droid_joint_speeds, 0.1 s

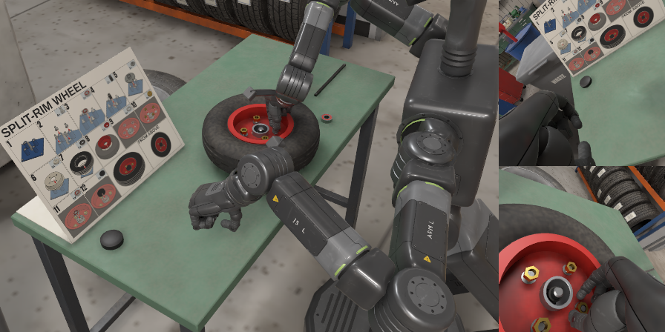R joints 120 4 -116 106 -90 93 -30, 421 -31 82, 0 1 -100, 58 -81 0, 8, tips 15 30 124, 16 63 125, 6 44 74, -10 40 66, -21 39 60. L joints 101 100 -79 126 82 -71 28, 372 421 169, 0 0 -100, -100 0 0, 9, tips 18 -30 106, 18 -65 108, 6 -43 74, -10 -40 66, -22 -39 59. Torso joints 248. Base. Camera 42 1039 940, 29 -69 -66, -92 -39 0

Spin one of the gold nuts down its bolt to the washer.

[0.04, 0.07, 0.02, 0.24, 0.02, 0.01, 0.16, 0.95, -0.010, -0.026, 0.011, 0.000, 0.000, 0.000, 0.000, 0.000, 0.000, 0.000, 0.000, 0.000, 0.000, 0.000, 0.000, 0.00, 0.00, 0.00, 0.01, 0.00, 0.00, 0.01, 0.90, 0.000, 0.000, 0.000, 0.000, 0.000, 0.000, 0.000, 0.000, 0.000, 0.000, 0.000, 0.000, 0.000, 0.000, 0.000, 0.000, 0.000, 0.000, 0.00]
